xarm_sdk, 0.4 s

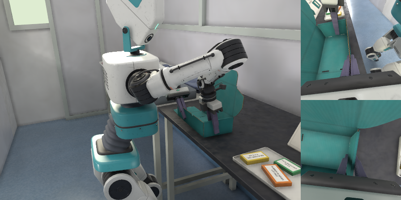R 413 -97 31, 21 3 -98, 4 -100 -2, 23. L 342 93 37, 4 -69 -72, -100 -4 -3, 3. Base. Camera -151 -1085 575, 24 92 -32, 96 -27 -5
right.set_servo_cartesian([412.6, -97.0, 30.6, -178.9, -12.0, 2.3])
right.set_gripper_position(151)
left.set_servo_cartesian([342.3, 92.5, 37.3, -177.9, -44.1, -89.4])
left.set_gripper_position(17)
base.move(0.0, 0.0, 0.0)

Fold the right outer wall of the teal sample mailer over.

right.set_servo_cartesian([412.3, -100.0, 31.1, -179.8, -11.9, 2.6])
right.set_gripper_position(81)
left.set_servo_cartesian([342.5, 94.1, 37.1, -178.1, -43.9, -89.1])
left.set_gripper_position(3)
